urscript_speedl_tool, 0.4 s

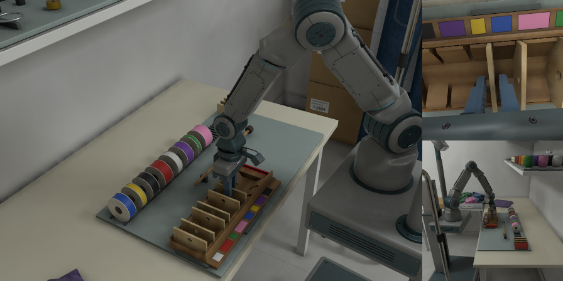R 39 822 942, 0 100 -1, -52 0 -85, 17. Base. Camera 897, -1 57 82, 100 2 0

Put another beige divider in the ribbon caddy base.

speedl(in_tool([0.000, -0.001, -0.042, 0.00, 0.00, 0.00]), a=5)
rq_move(215)
set_base([0.000, 0.000, 0.000])
